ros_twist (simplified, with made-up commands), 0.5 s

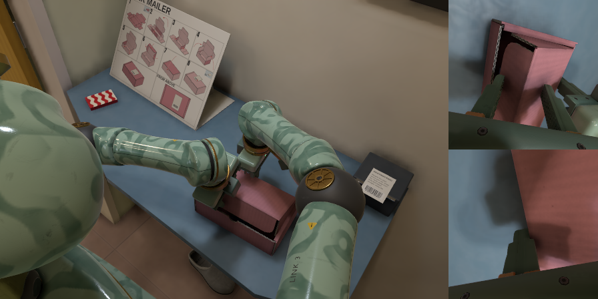R 571 14 59, 9 1 -100, -100 -1 -9, 0. L 457 30 108, 42 0 -91, 91 2 42, 51. Base. Camera 49 -194 761, 58 34 -74, 53 -85 3

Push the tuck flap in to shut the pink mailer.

right_twist: {linear: {x: 0.000, y: 0.000, z: 0.000}, angular: {x: 0.00, y: 0.00, z: 0.00}}
right_gripper: {position: 0.000}
left_twist: {linear: {x: -0.005, y: 0.000, z: -0.013}, angular: {x: 0.00, y: 0.00, z: 0.00}}
left_gripper: {position: 0.051}
cmd_vel: {linear: {x: 0.000, y: 0.000}, angular: {z: 0.000}}
